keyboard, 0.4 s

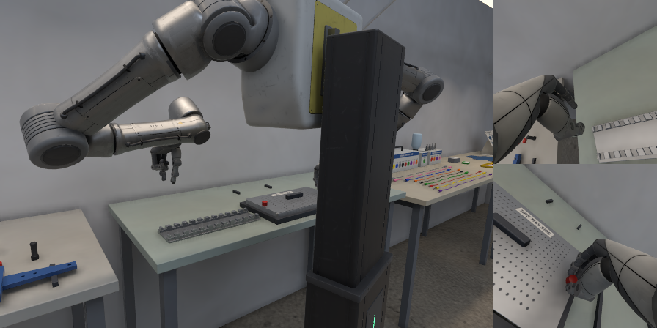R 350 349 1325, 1 100 0, -65 0 76, 14, tips 16 33 134, 25 63 135, 6 64 135, -11 47 60. L -246 224 942, 0 100 0, 78 0 -63, 20, tips 15 -26 134, 17 -76 136, 7 -47 80, -11 -43 71. Base. Camera 1261, 0 18 98, 100 -2 0

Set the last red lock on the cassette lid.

R> f6 x14 thumb -2 0 0 L> x1
